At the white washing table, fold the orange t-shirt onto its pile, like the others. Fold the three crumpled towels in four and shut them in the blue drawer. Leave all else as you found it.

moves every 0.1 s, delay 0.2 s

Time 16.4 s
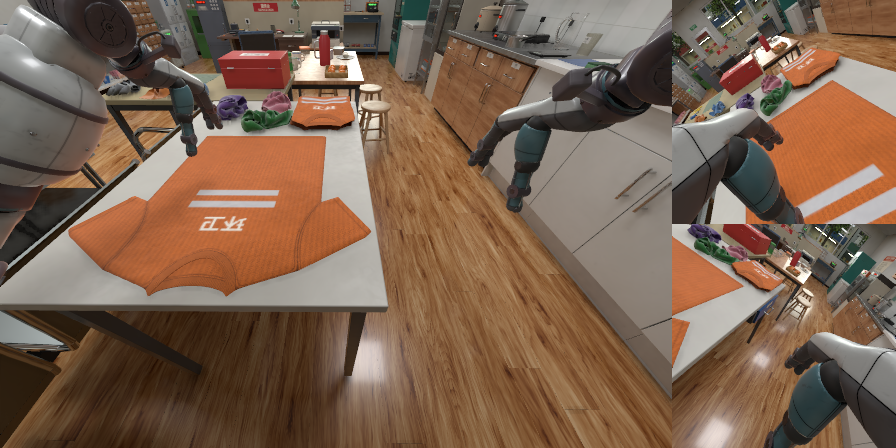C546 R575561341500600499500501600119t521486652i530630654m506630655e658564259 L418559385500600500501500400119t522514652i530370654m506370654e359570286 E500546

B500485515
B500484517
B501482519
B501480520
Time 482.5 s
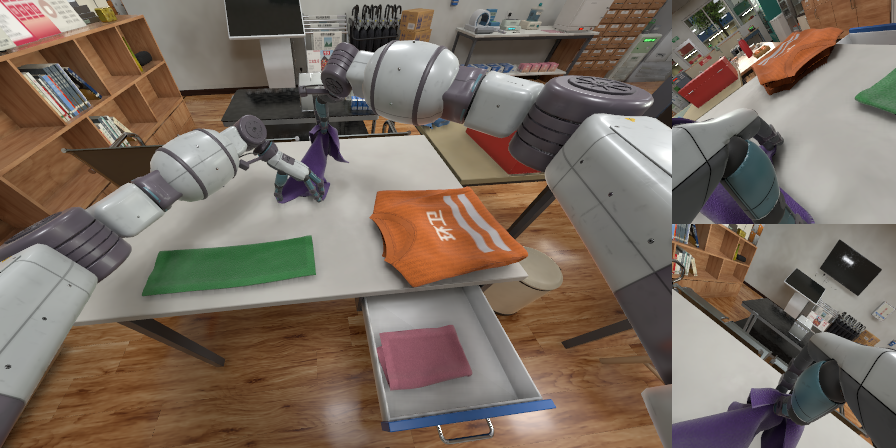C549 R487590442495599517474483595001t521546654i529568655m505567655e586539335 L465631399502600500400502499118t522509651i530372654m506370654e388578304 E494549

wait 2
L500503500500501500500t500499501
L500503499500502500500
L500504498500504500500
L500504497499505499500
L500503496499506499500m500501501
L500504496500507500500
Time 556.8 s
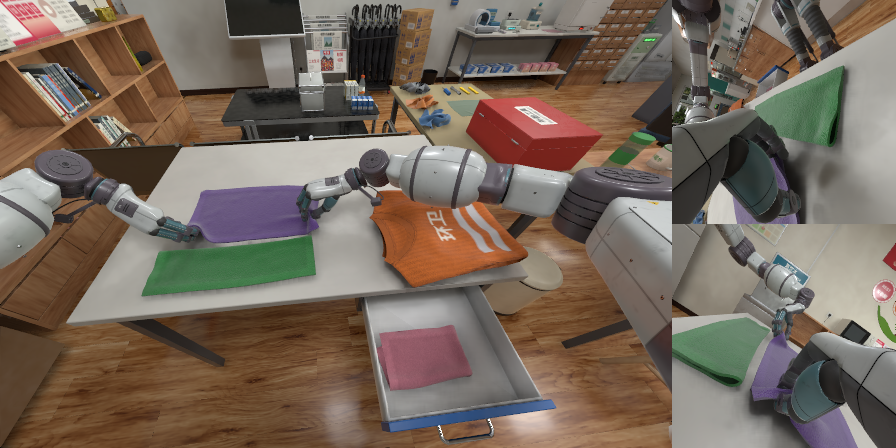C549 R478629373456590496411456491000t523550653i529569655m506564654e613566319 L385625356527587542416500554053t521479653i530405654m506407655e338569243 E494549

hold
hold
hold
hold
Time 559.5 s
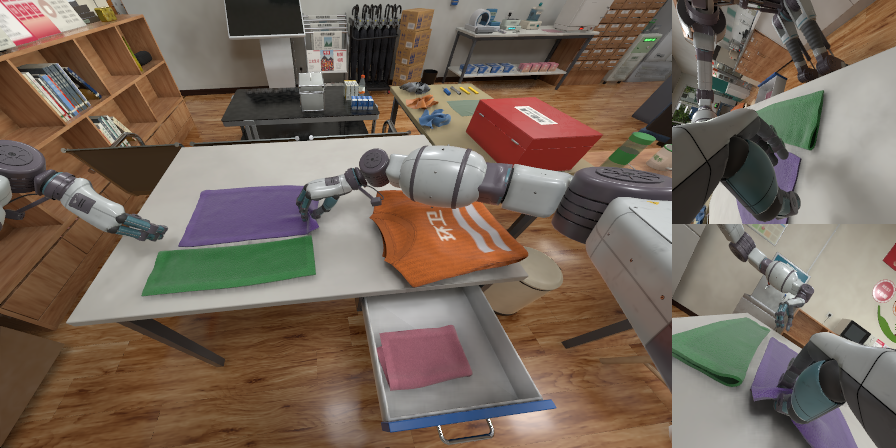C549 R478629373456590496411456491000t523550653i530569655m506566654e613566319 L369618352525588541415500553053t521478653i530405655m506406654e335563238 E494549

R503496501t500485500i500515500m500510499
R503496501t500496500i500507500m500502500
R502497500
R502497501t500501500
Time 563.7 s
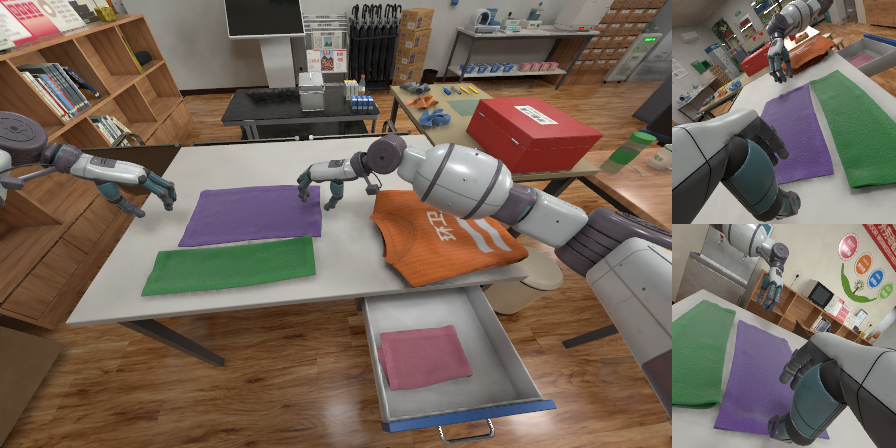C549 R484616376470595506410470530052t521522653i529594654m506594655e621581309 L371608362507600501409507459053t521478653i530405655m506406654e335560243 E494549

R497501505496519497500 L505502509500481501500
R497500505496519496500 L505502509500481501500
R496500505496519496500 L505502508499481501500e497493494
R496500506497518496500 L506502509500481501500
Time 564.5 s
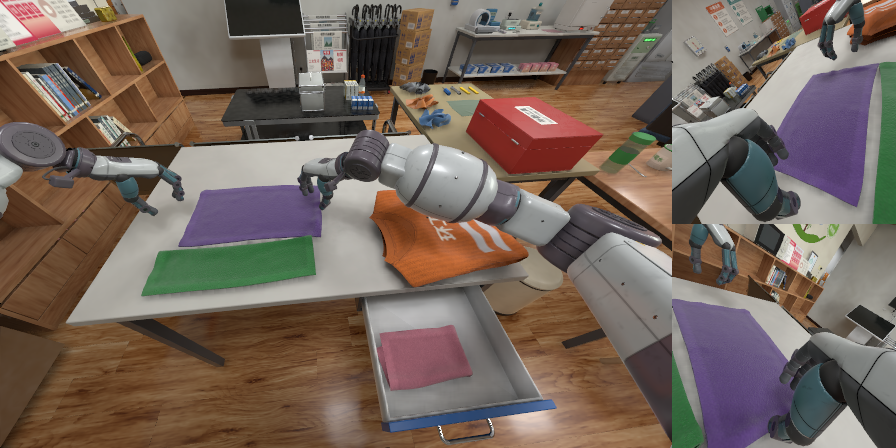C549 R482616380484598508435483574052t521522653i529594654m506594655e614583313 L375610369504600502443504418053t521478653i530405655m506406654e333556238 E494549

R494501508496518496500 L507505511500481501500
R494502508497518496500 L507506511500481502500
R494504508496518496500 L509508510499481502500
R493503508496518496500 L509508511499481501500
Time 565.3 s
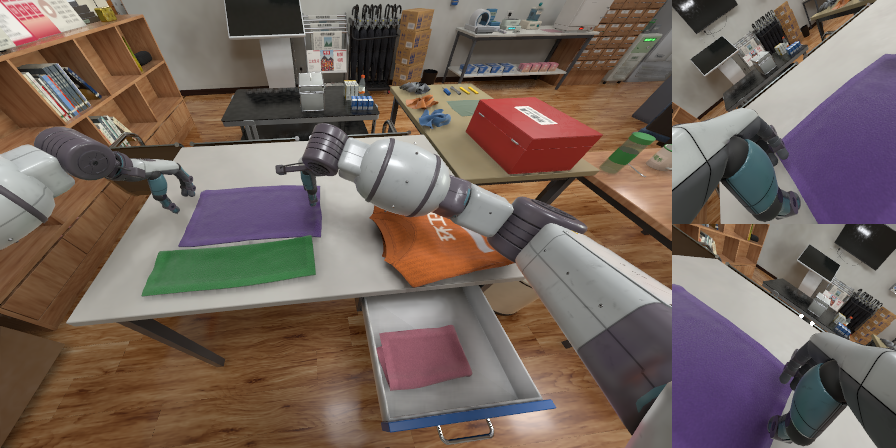C549 R478618386496600502479497598052t521522653i529594654m506594655e593586321 L381615378501600500492500400053t521478653i530405655m506406654e336560245 E494549

R498501502499505498500 L503503503500495501500
R500500501 L501501501
hold
hold
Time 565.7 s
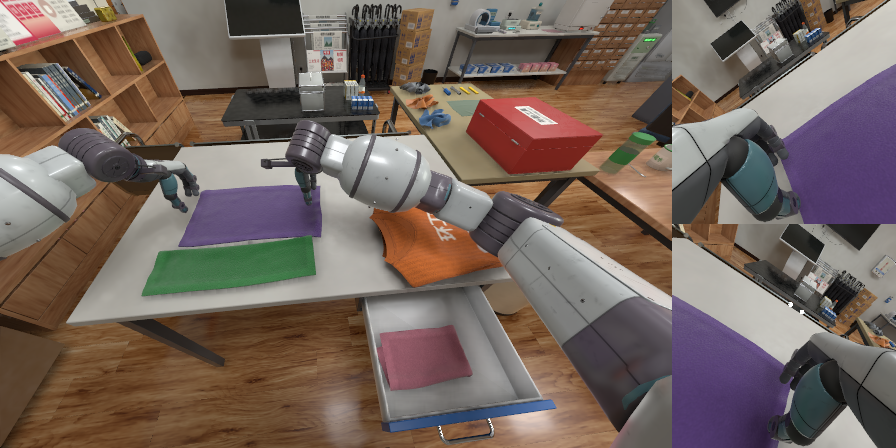C549 R477618388500600500494500600052t521522653i529594654m506594655e586585324 L383617380500600500506500400053t521478653i530405655m506406654e338562248 E494549

R499500500
hold
hold
R500501500 L500502500e500497501
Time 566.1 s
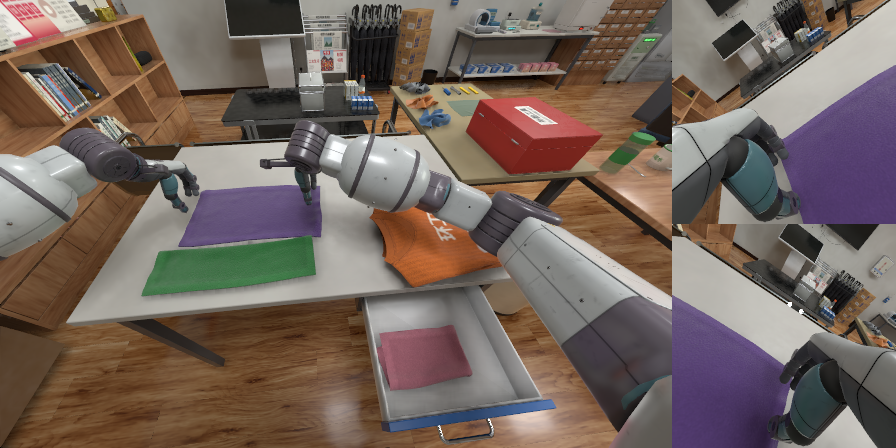C549 R477618388500600500494500600052t521522653i529594654m506594655e586585325 L383617380500600500506500400053t521478653i530405655m506406654e338562249 E494549

R500503500 L501504500
R501507500 L501506499500499500500
R501510500 L502509499
R501512500 L503511499500499500500
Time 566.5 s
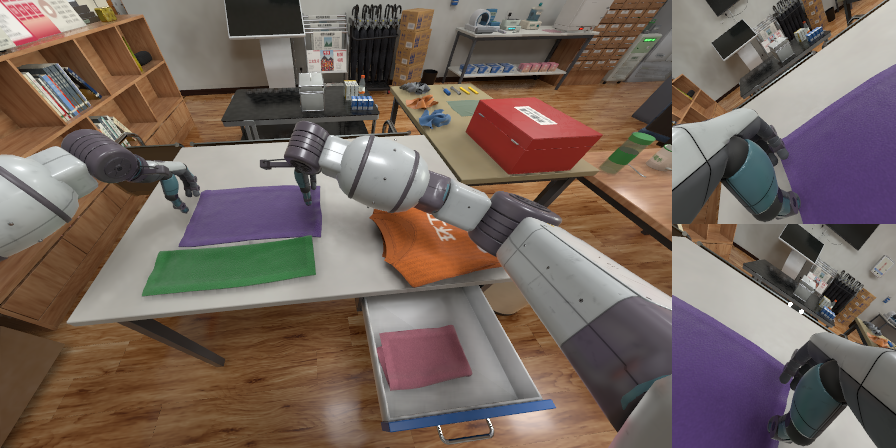C549 R476619389500600500494500600052t521522653i529594654m506594655e586585325 L383618380500600500506500400053t521478653i530405655m506406654e338562249 E494549

R500513500 L504514499500499500500
R500515500 L504515499
R500515500 L504515500500499500500
R500514500 L503513500500498500500
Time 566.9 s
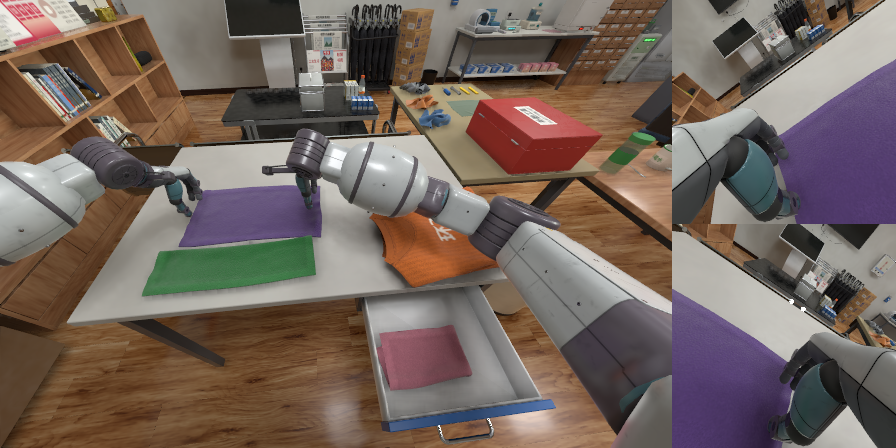C549 R477624388500600500494500600052t521522653i529594654m506594655e586587323 L384622380500600500508500400053t521478653i530405655m506406654e338563249 E494549

R501512500 L503513499
R501510500 L502510499
R500507500 L502507500
R500504500 L501504500
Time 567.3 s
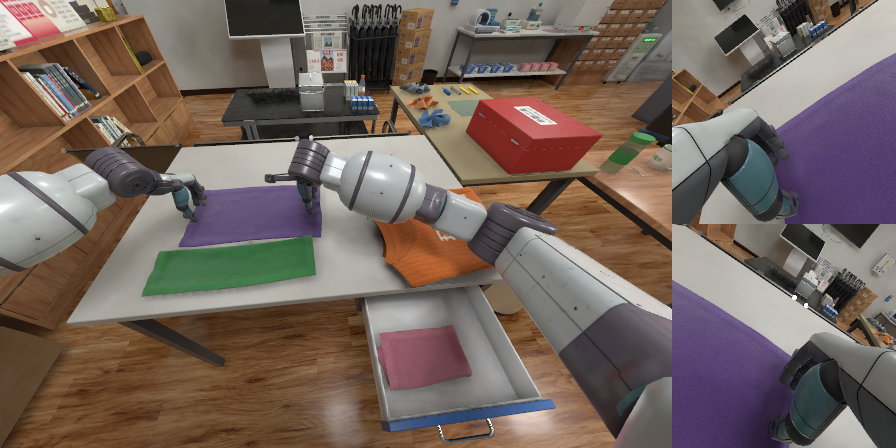C549 R477629388500600500494500600052t521522653i529594654m506594655e586590322 L385628380500600500510500400053t521478653i530405655m506406654e339566249 E494549

L501502500
hold
hold
hold
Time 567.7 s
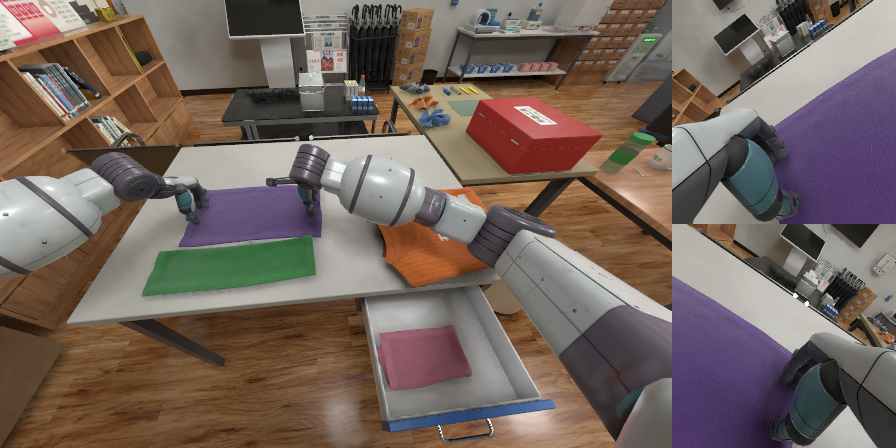C549 R477631388500600500494500600052t521522653i529594654m506594655e586591321 L386630380500600500510500400053t521478653i530405655m506406654e339567249 E494549

R500501500 L500501500
R500502500 L500502500
R500504500 L500503500
R499504500 L500504500
R500504500 L500504500
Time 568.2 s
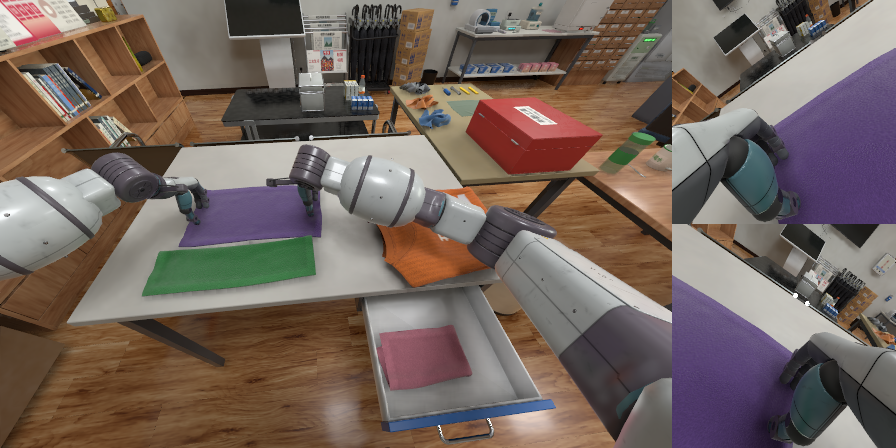C549 R477632389500600500494500600052t521522653i529594654m506594655e586591321 L386630380500600500510500400052t521478653i530405655m506406654e339567249 E494549

R500505500 L499504500
hold
L500504500
R500504501 L500504500499499500500
Rm500501500
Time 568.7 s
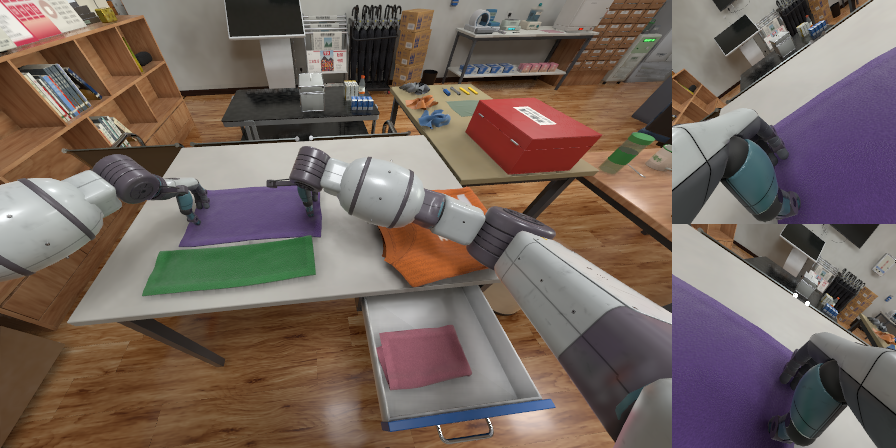C549 R477632389500600500494500600052t521522653i529594654m506594654e586592321 L386631380500600500510500400052t522478653i530405655m506406654e339567250 E494549

R500504500i501500500 Li500501500
R500504500 L499505500
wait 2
Rt500502500i500498500m500499500 Lt500497500i500502500m500501501
Rt500505500i500496500m500496500 Lt500495500i500505500m500504501
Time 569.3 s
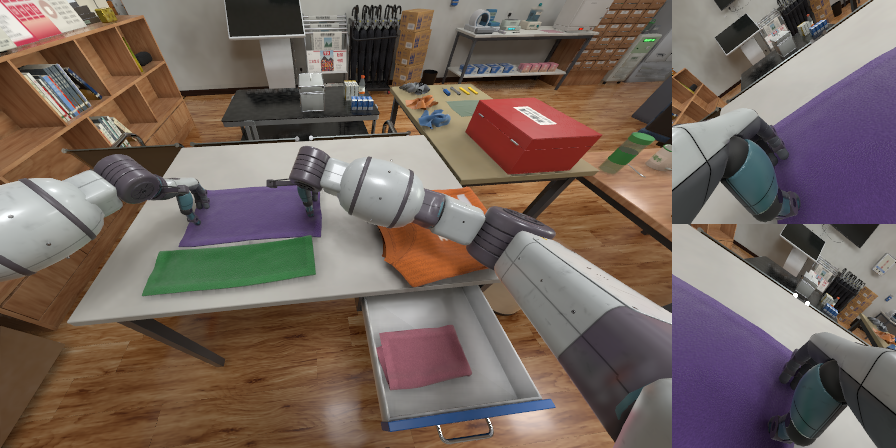C549 R477632389500600500494500600052t521522653i530594654m506594654e586592321 L386631380500600500510500401052t521479653i530406655m506406654e339568250 E494549

hold
Ri500496500m500496500 Lt500495500i500505500m500505500
R500505501t500504500i500496500m500496500 L500504499t500495500i500505500m500505500
Rt500504500i500496500m500496500 Li500505500m500505500
R500504500t501505500i500496500m500496500 Lt500495500i500505500m500505500
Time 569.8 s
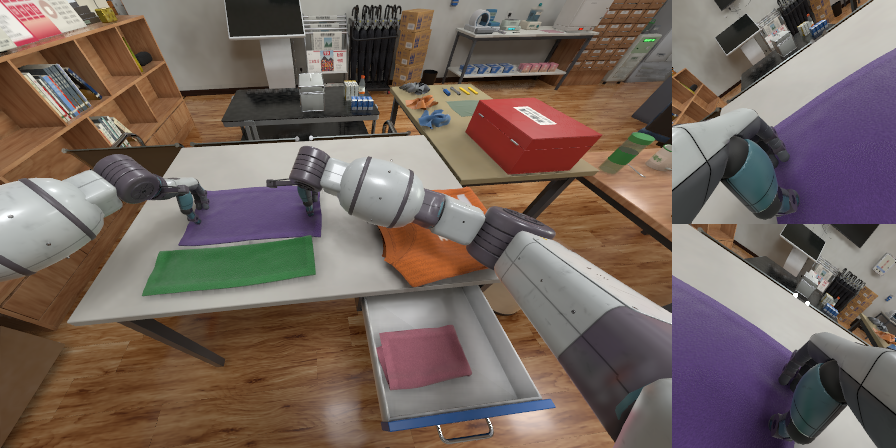C549 R477632389500600500494500600045t521525653i530590654m506590654e586592321 L386631380500600500510500401044t521474653i530411655m506410654e339568250 E494549

Ri500496500m500496501 Lt500495500i500505500m500505500
Rt501505500i500496500m500496501 L500505501t500494500i500505500m500504500
R500505501t500505500i500495500m500496500 Lt500494500i500506500m500504501
Rt500505500i500495500m500495500 L499504500t500494500i500506500m500504501
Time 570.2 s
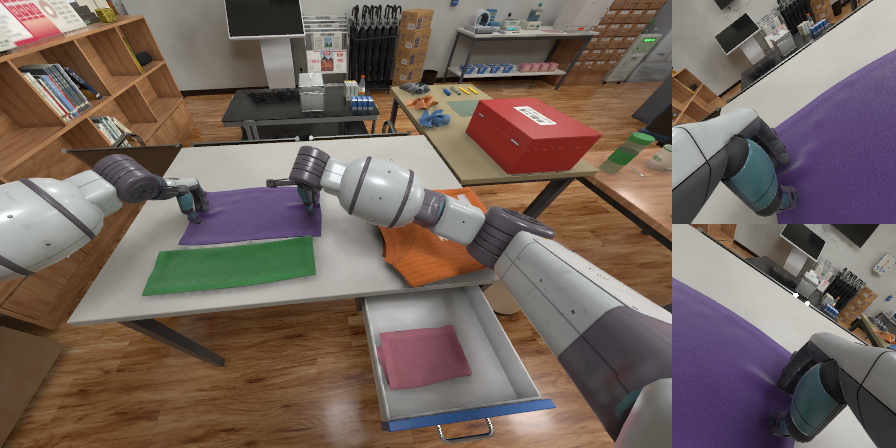C549 R477632389500600500494500600038t521527653i530586655m506586654e586592321 L386631380500600500510500401033t521470654i530416655m506416654e339567250 E494549

Rt500506500i500495500m500495500 Lt500494499i500506499m500504500
Rt500506500i500495500m500495500 Lt500494500i500506500m500505500
R500504500t501506500i500495500m500495500 L500505500t500494500i500506500m500505500
Rt501507500i500495500m500495500 Lm500504500
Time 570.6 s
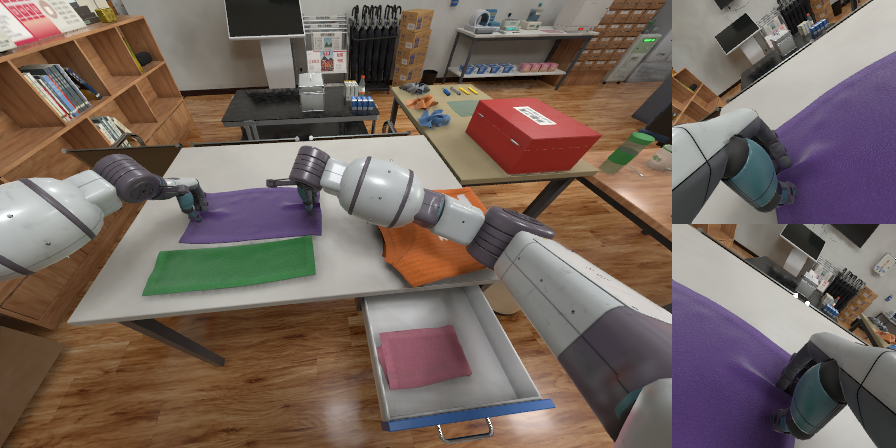C549 R477632389500600500494500600029t521531654i530580655m506580654e586592322 L386631380500600500510500401022t521464653i530423655m506421654e339567250 E494549

Rt501507499i500495500m500495500 Lt500493499i500507499m500505500
R500505501t500507499i500494500m500495500 Lt501493499i500507499m500504500
Rt500507500i500494500m500495500 Lt501493500i500506500m500504501
Rt500505500i500494500m500495500 Li500505500m500504501
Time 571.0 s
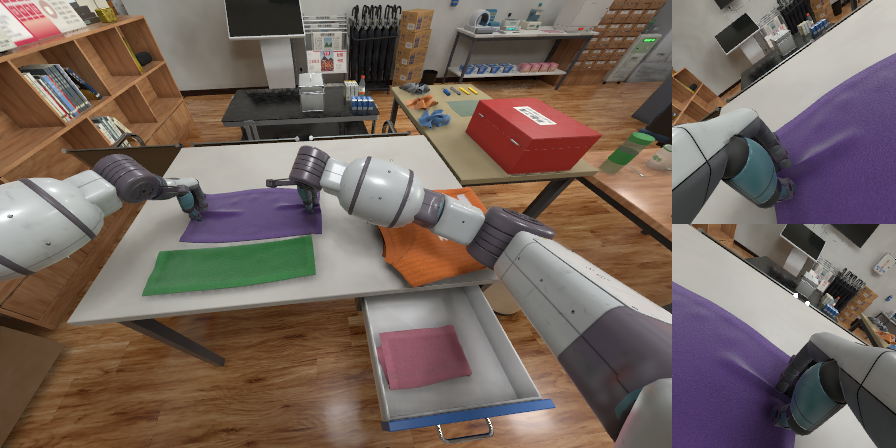C549 R477632389500600500494500600017t521537654i530575655m506575654e586592321 L386631380500600500510500401011t521459654i530429655m506427654e339568250 E494549

Rt500506500i500493500m500495500 Lt500499500i500506500m500504501
Rt500501499i500493499m500495500 Lt500499499i500507499m500506500
Ri500492499m500495500 Lm500506500
R501505500i499492498m500494499 L500505500i500502499m500506499
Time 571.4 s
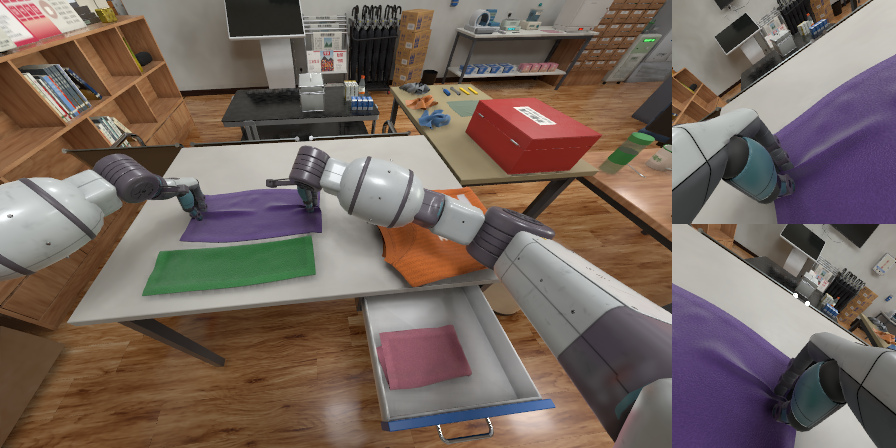C549 R476632389500600500494500600008t521541654i530569656m506569655e586592322 L386631380500600500510500401005t521458654i530433656m506432655e339568250 E494549

R501504500i499497499m500494500 Lt500494499i500503499m500501499
Rm500495500 Lt501483496i499510497m500503498
R500505500t502512497i500491497m500498498 Lt503474491i499516493m500506496
Rt503522493i499483494m501495496 L499504500t503468488i499521491m500509495
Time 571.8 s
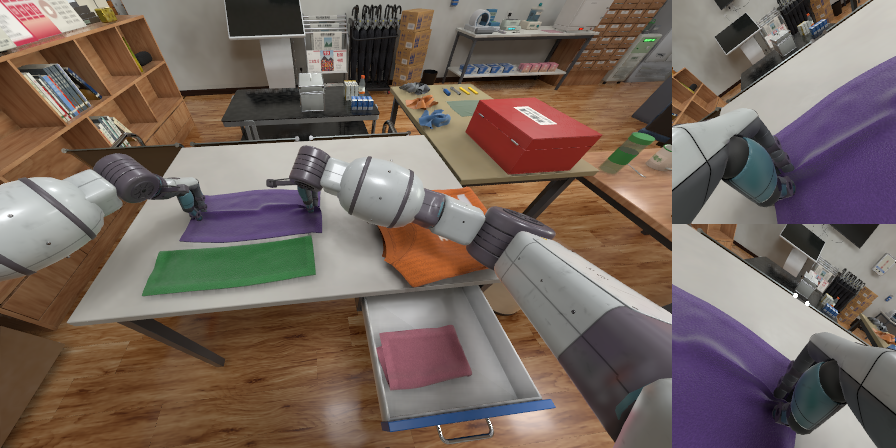C549 R477632389500600500494500600005t520539653i530565655m506564655e586592321 L386631380500600500510500401004t521459654i530435655m506435655e339567250 E494549

Rt504529490i499479491m501493495 L499504500
hold
Ri500481491
R501504500 L499505500
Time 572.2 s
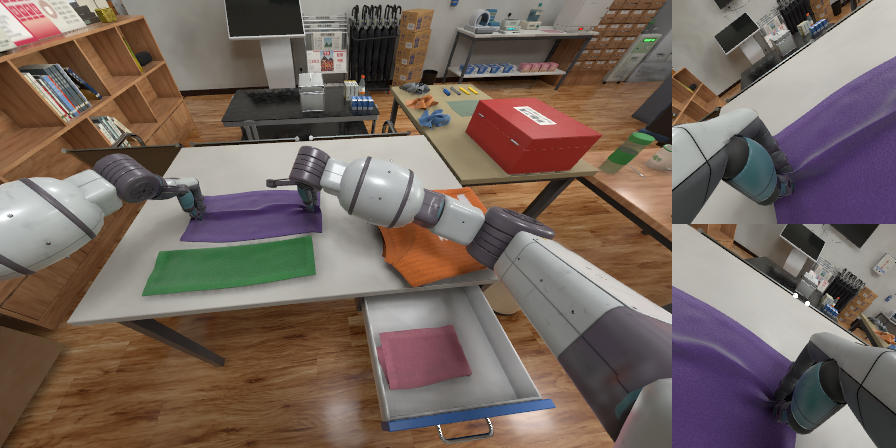C549 R476632389500600500494500600002t519541653i527563655m506563654e586592321 L386631380500600500510500401001t520457654i527436655m505437653e339567250 E494549

hold
R500505500t504528490 L499504500
Ri497481492
hold
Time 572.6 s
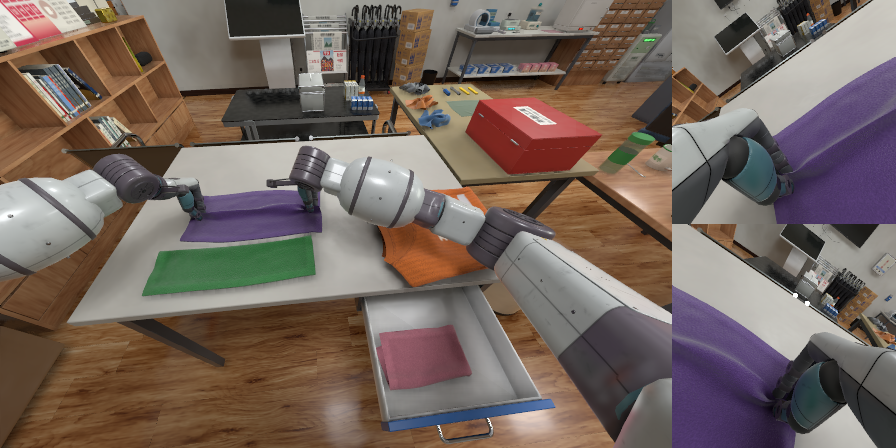C549 R477632389500600500494500600002t521541653i532563655m506564654e586592321 L386631380500600500510500401001t520457654i526436655m505437653e339568250 E494549

L499505500
Ri499480491m500491496
hold
Rt504529490
Ri498480491
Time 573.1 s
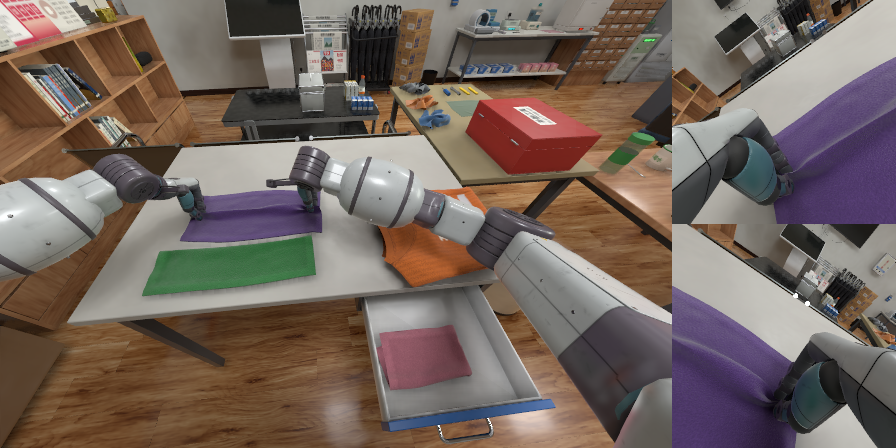C549 R476632389500600500494500600002t520541653i529563655m506563654e586592321 L386631380500600500510500401001t520457654i526436655m505437653e339568250 E494549

L499504500
hold
Rm501491495
R500504500 L499505500
hold
R500505500
hold
hold
L499504500
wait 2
R500501501 L499500500
R500496501 L499496500
R500489500499499500500 L499489500
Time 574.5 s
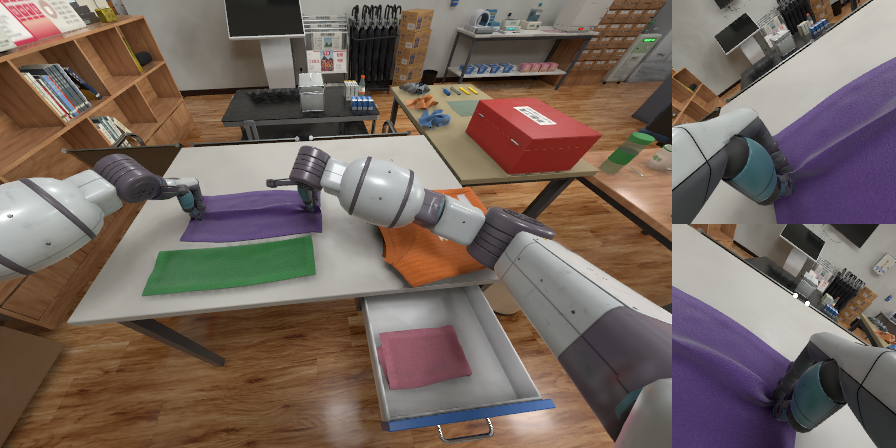C549 R477632389500600500494500600001t521541653i531563655m505563654e586592321 L386631380500600500510500401001t520457654i526436655m505437653e339568250 E494549

R500482500 L499481500
R500475500500499500500 L499475500
R500473500 L500473500500501500500
R500472500500499499500e500485508 L500472500
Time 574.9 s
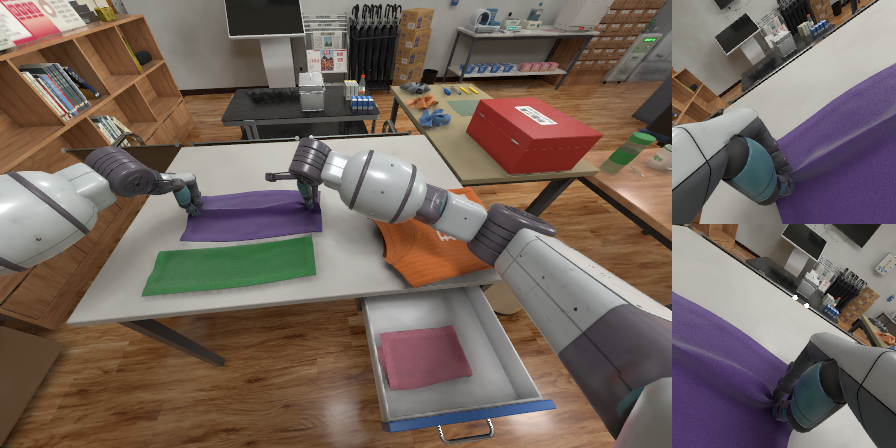C549 R477627389500600499493501600001t521541653i531563655m505563654e586590322 L386625379500600500510500401000t520457654i526436655m505437653e339566249 E494549

R501473499499499499500e501484508 L501472499
R503470497498499499500 L503471497498500500500
R504469494497499500500 L504469495497500500500
R506469492497499500500 L506469492497500500500
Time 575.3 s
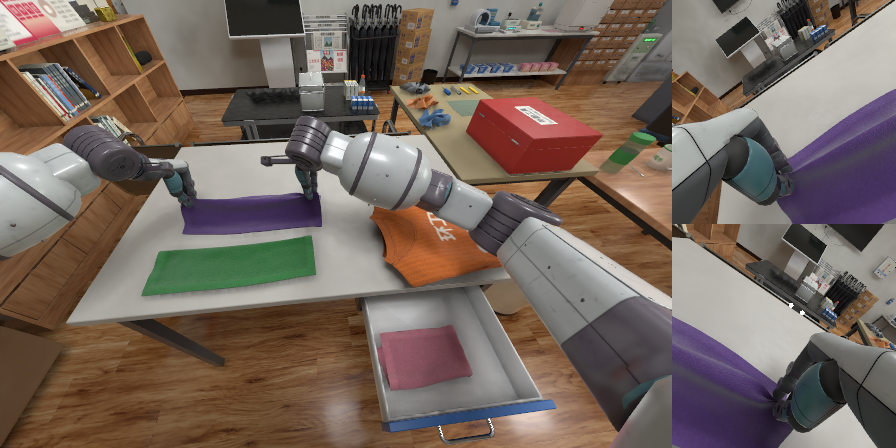C549 R477615388500600499492501600001t521541653i531563655m505563654e586585324 L386614379500600500510500400000t520457654i526436655m505437653e338563249 E494549

R508471490497499500500 L506470489497500500500e497488499
R508475488 L508475487497500500500e497488499
R509478486497500499500 L508479487497500499500
R509486485496500499500 L509486486496500499500
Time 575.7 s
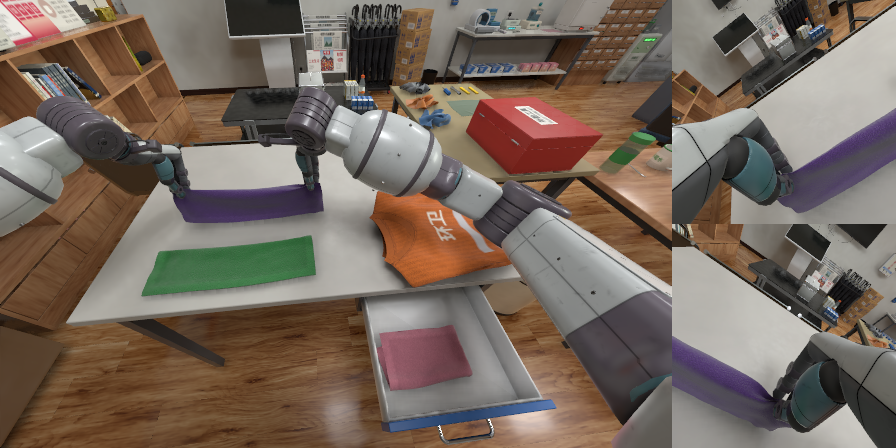C549 R480603385500600495490505599001t521541653i531563655m505563654e587580326 L388602375500600496510496401000t520457654i526436655m505437653e337559250 E494549

R509492485495499499500e508494499 L508491485496500499500
R510497483495499499500e509496498 L509496483495500500500
R511497481495500500500 L511497480495500500500
R512498477494500500500 L512498477494500500500
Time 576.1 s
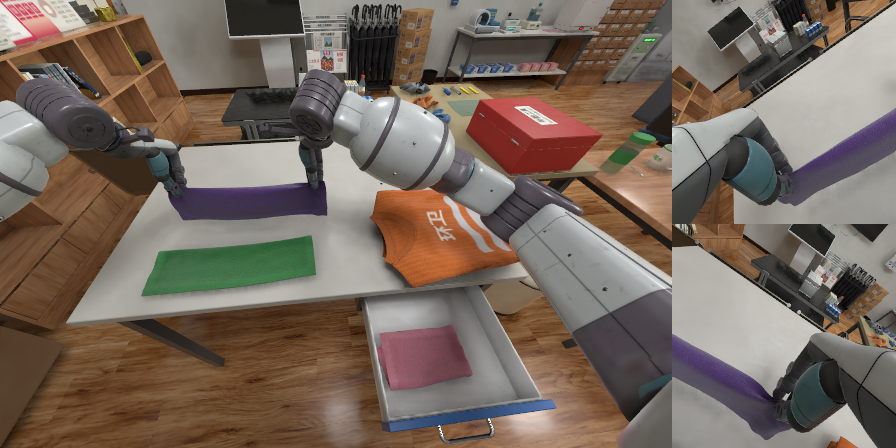C549 R483598378501600490490510599001t521541653i531563655m505563654e590578326 L392596369501600491510491401000t520457654i526436655m505437653e337556249 E494549

R513498476494500499500 L512498475494500499500t505469488
R512498476495500499500t504530489e514491498 L512499476494500499500
R511499478495500499500e517483499 L511500478495500500500
R509499483e514486499 L509499482496500500500
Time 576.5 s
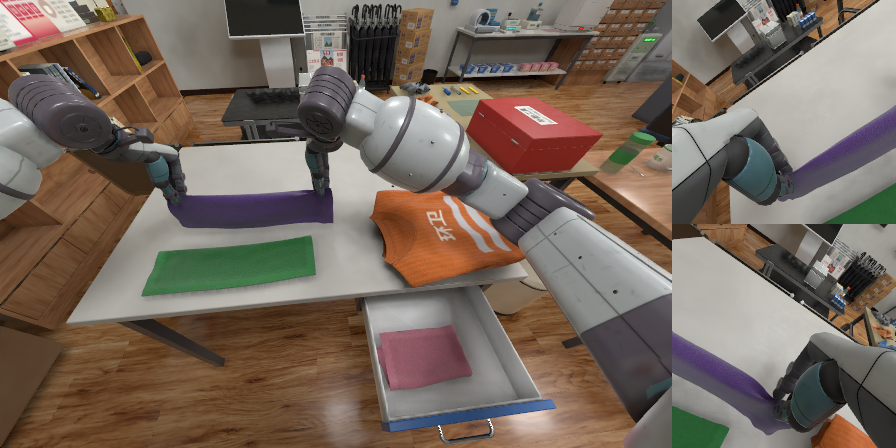C549 R488597369502599483490517598001t521541653i531563655m505562654e594578325 L397596359502599484510484402000t520457654i526436655m505437653e336555247 E494549

R506500487497500500500e508495498 L506499487
R503500493 L503501493
R501500498
hold
